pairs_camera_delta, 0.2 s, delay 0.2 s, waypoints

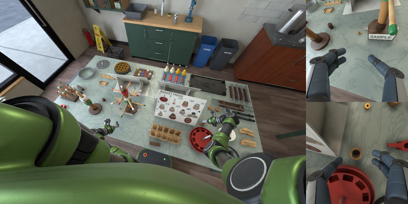R 497 185 951, -1 26 97, 100 -5 3, 70, tips 0 -44 146, 12 43 146, -12 43 147. L -361 177 913, -8 -31 95, 96 24 16, 52, tips 0 35 145, 12 -34 147, -12 -34 146. Base. Camera 1009, 0 -50 -87

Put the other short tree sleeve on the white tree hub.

R: position x=+0 y=+4 z=+9 rotation rx=+0.0 ry=+0.1 rz=+0.0 grip=-7 thumb thumb_x=+0 thumb_y=+5 thumb_z=+0 index index_x=+0 index_y=-5 index_z=+0 middle middle_x=+0 middle_y=-5 middle_z=+0 | L: position x=+0 y=+0 z=+0 grip=-1 thumb thumb_x=+0 thumb_y=-1 thumb_z=+0 index index_x=+0 index_y=+0 index_z=+0 middle middle_x=+0 middle_y=+0 middle_z=+0 | base forward=+0 left=-1 turn_left=+0.0
